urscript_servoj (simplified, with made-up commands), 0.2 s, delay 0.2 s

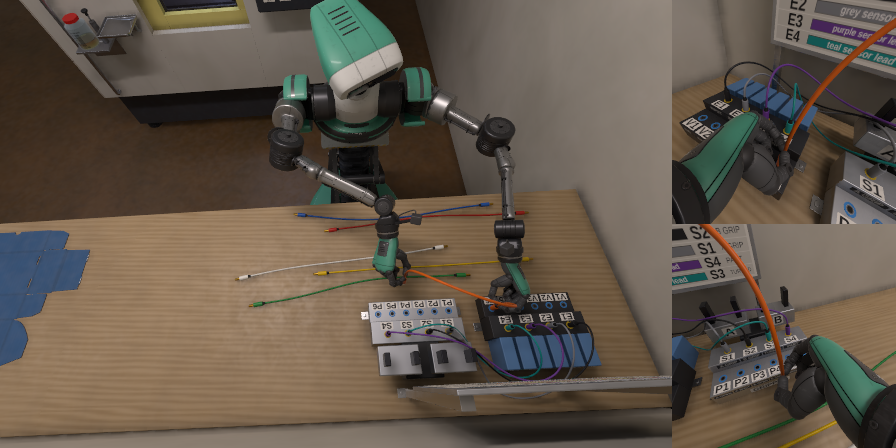R joints 123 5 -106 69 -116 59 -54, 707 102 116, 37 53 -77, 82 -57 0, 0, tips 18 37 107, 19 53 108, 6 45 63, -10 43 55, -22 42 51. L joints 108 51 -93 64 70 -39 86, 791 353 85, 51 -49 -71, -69 -72 -1, 0, tips 18 -38 106, 19 -53 108, 6 -45 63, -10 -43 56, -22 -42 51. Torso joints 158. Base. Camera 967 -60 1003, -45 -3 -89, 3 100 -5
right: servoj([2.1533, 0.0924, -1.8534, 1.2119, -2.0179, 1.0291, -0.9448])
right: rq_move(255)
right: set_thumb([0.018, 0.037, 0.107])
right: set_index([0.019, 0.053, 0.108])
right: set_middle([0.006, 0.045, 0.063])
right: set_ring([-0.010, 0.043, 0.055])
right: set_little([-0.022, 0.042, 0.051])
left: servoj([1.8859, 0.8814, -1.6167, 1.1184, 1.2226, -0.6848, 1.4970])
left: rq_move(255)
left: set_thumb([0.018, -0.038, 0.106])
left: set_index([0.019, -0.053, 0.108])
left: set_middle([0.006, -0.045, 0.063])
left: set_ring([-0.010, -0.043, 0.056])
left: set_little([-0.022, -0.042, 0.051])
set_torso([0.158])
set_base([0.000, 0.000, 0.0000])

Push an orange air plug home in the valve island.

right: servoj([2.1473, 0.0824, -1.8530, 1.1911, -2.0131, 1.0256, -0.9564])
right: set_thumb([0.019, 0.049, 0.100])
right: set_index([0.021, 0.042, 0.102])
right: set_ring([-0.010, 0.043, 0.056])
left: servoj([1.8441, 0.8581, -1.6178, 1.0810, 1.2152, -0.6469, 1.4985])
left: set_thumb([0.021, -0.060, 0.091])
left: set_index([0.023, -0.033, 0.092])
left: set_middle([0.006, -0.045, 0.062])
left: set_ring([-0.011, -0.043, 0.055])
left: set_little([-0.022, -0.042, 0.050])
set_base([0.000, 0.000, 0.0001])
